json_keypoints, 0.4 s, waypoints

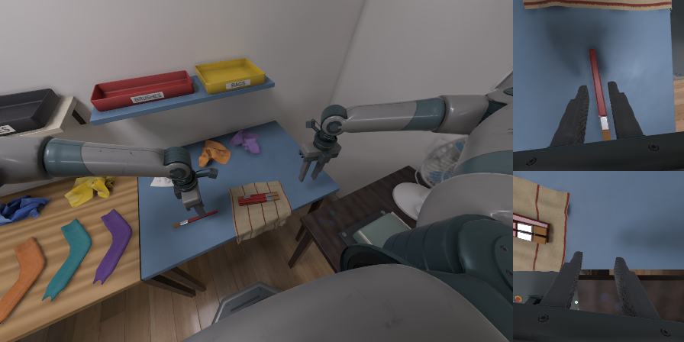R 447 -389 112, 1 7 -100, -13 -99 -8, 46. L 498 42 60, 0 -1 -100, -100 1 0, 28. Base. Head -23 49. Camera 127 -32 653, 60 -25 -76, -38 -92 0
{"right": {"points": [445.5, -398.1, 231.4, 451.2, -356.6, 114.2, 442.6, -421.7, 109.2]}, "left": {"points": [497.8, 42.5, 180.4, 474.2, 42.2, 60.3, 522.3, 41.6, 60.5]}, "base": [0.0, 0.0, 0.000], "head": [-0.395, 0.858]}

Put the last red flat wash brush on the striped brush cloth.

{"right": {"points": [445.8, -398.3, 231.3, 451.4, -356.8, 114.1, 442.7, -421.9, 109.1]}, "left": {"points": [501.1, 82.5, 158.0, 477.9, 81.8, 38.0, 524.2, 82.3, 38.0]}, "base": [0.0, 0.1, 0.000]}
